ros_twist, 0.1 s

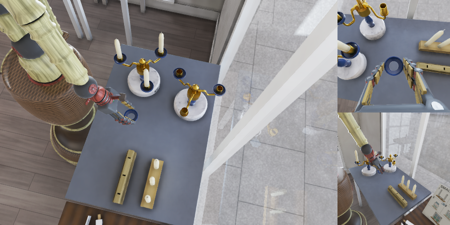R 478 -50 183, 44 18 -88, 35 -94 -2, 61. Camera 762 -411 1247, -11 38 -92, 92 39 5

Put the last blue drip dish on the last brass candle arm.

twist: {linear: {x: 0.188, y: 0.105, z: 0.107}, angular: {x: -0.01, y: 0.02, z: 0.15}}
gripper: {position: 0.052}
